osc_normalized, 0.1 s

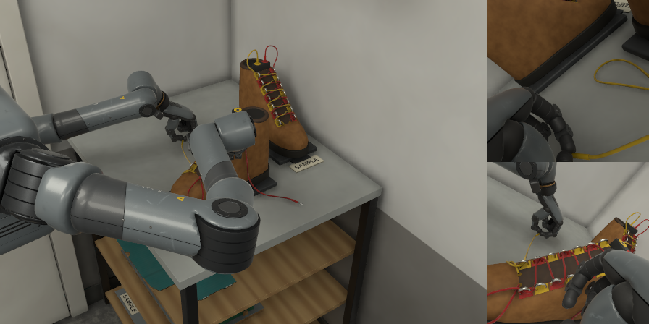R 546 -68 162, 7 11 -99, 56 82 13, 3, tips 17 33 108, 25 60 109, 6 44 75, -13 40 67. L 632 254 33, -1 0 -100, -99 11 1, 0, tips 17 -40 107, 24 -51 109, 6 -44 68, -13 -41 60. Base. Camera -100 -944 951, 51 64 -58, 78 -62 0

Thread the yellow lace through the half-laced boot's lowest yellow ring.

[0.017, 0.016, 0.003, 0.077, -0.008, -0.141, 0.94, 0.000, 0.000, 0.000, 0.000, 0.000, 0.000, 0.000, 0.000, 0.000, 0.000, 0.000, 0.000, -0.027, -0.059, -0.049, 0.002, 0.003, -0.009, 0.99, 0.000, 0.000, 0.000, 0.000, 0.000, 0.000, 0.000, 0.000, 0.000, 0.000, 0.000, 0.000, 0.000, 0.000, 0.000]
